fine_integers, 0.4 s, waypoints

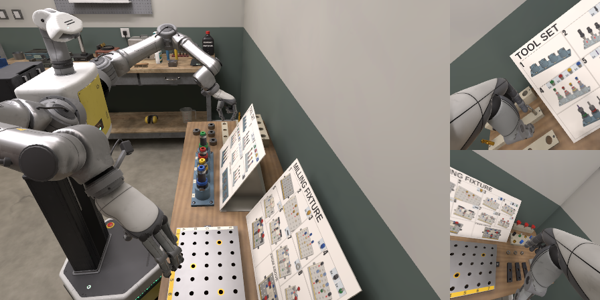R 413 -618 294, 0 0 -100, 81 -59 0, 104, tips 9 -10 133, 25 112 135, 7 113 135, -11 113 131. L 652 196 168, 4 -1 -100, -100 7 -4, 15, tips 15 -28 134, 17 -70 135, 7 -47 79, -11 -43 70. Base. Camera 524 -953 735, 8 83 -55, 100 -10 0
41266,-61756,29438,-28002,-14222,-2,10370,876,-998,13307,2488,11226,13491,651,11269,13534,-1136,11309,13134,65231,19635,16839,-21279,22737,-511,1496,1483,-2753,13350,1695,-7039,13462,658,-4698,7881,-1085,-4341,6997,0,0,0

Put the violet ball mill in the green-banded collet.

41287,-61758,29402,-27999,-14216,9,10370,877,-993,13308,2491,11221,13493,655,11266,13535,-1140,11305,13136,74230,28582,10806,-22112,21670,-638,1891,1435,-2583,13395,1621,-7509,13505,689,-4703,8053,-1076,-4367,7166,12,10,2
